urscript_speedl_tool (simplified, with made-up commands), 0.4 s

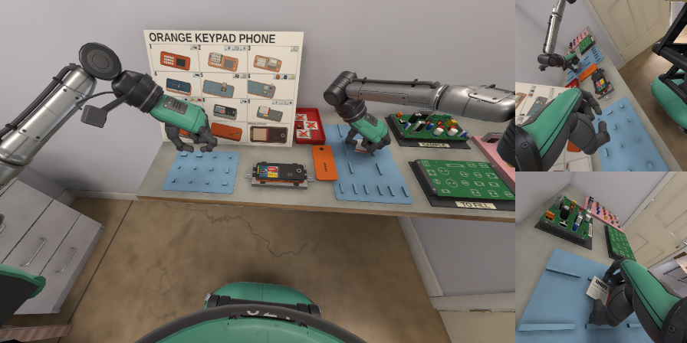R 326 425 405, 14 99 1, 91 -12 -40, 23, tips 17 20 107, 17 72 108, 6 43 67, -10 40 59, -21 40 53. L -146 329 305, 0 100 1, -100 0 1, 5, tips 18 -33 107, 18 -62 108, 6 -43 74, -10 -40 66, -21 -39 59. Base. Head 5 46. Camera 428, -1 80 59, 100 1 0

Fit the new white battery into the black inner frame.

right: speedl(in_tool([-0.002, 0.001, -0.004, 0.00, 0.00, 0.00]), a=5)
right: rq_move(235)
right: set_thumb([0.000, 0.000, 0.000])
right: set_index([0.000, 0.000, 0.000])
right: set_middle([0.000, 0.003, -0.007])
right: set_ring([-0.002, 0.004, -0.005])
right: set_little([-0.001, 0.002, -0.004])
left: speedl(in_tool([0.000, 0.000, 0.000, 0.00, 0.00, 0.00]), a=5)
left: rq_move(241)
left: set_thumb([0.000, 0.000, 0.000])
left: set_index([0.000, 0.000, 0.000])
left: set_middle([0.000, 0.000, 0.000])
left: set_ring([0.000, 0.000, 0.000])
left: set_little([0.000, 0.000, 0.000])
set_base([0.000, 0.000, 0.000])
set_head([0.00, 0.00])
